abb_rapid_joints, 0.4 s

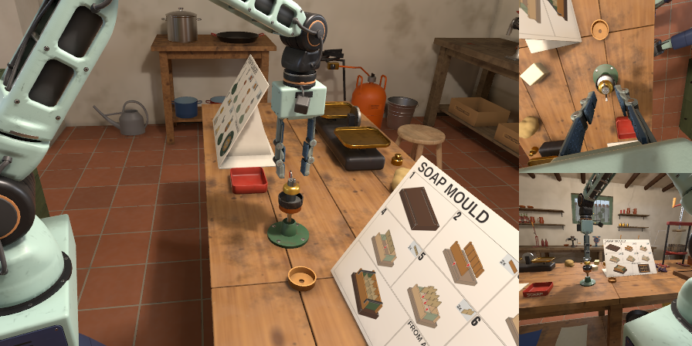R joints -4 29 11 86 -6 65 -66, 556 108 186, 0 0 -100, -99 14 0, 44. Torso joints 330. Camera 180 -560 577, 36 80 -47, 92 -39 3
MoveAbsJ [-3.5,29.4,11.2,85.9,-5.8,65.1,-66.0], vmax, fine, tool0;
g_MoveTo 43.6;
Set_torso [329.7];

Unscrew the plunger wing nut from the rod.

MoveAbsJ [-3.6,30.4,11.0,87.8,-6.1,62.1,-65.5], vmax, fine, tool0;
g_MoveTo 3.6;
